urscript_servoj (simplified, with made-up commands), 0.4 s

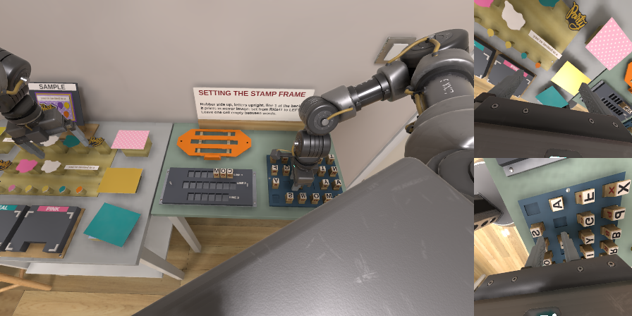R joints 80 60 -120 126 -60 -26 -89, 326 -370 69, 0 0 -100, 87 -50 0, 33. L joints 94 2 -133 30 -68 38 118, 701 236 205, 1 0 -100, -10 -100 0, 110. Torso joints 838. Base. Head -28 55. Camera 114 -35 716, 50 -27 -82, -47 -88 0
right: servoj([1.3984, 1.0407, -2.0963, 2.2059, -1.0482, -0.4541, -1.5506])
right: rq_move(180)
left: servoj([1.6353, 0.0382, -2.3263, 0.5184, -1.1953, 0.6716, 2.0621])
left: rq_move(0)
set_torso([0.838])
set_base([0.000, 0.000, 0.0000])
set_head([-0.4949, 0.9680])

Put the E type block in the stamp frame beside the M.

right: servoj([1.3265, 1.4330, -2.1181, 2.2358, -0.9231, -0.4824, -1.9678])
set_base([0.000, 0.000, 0.0004])
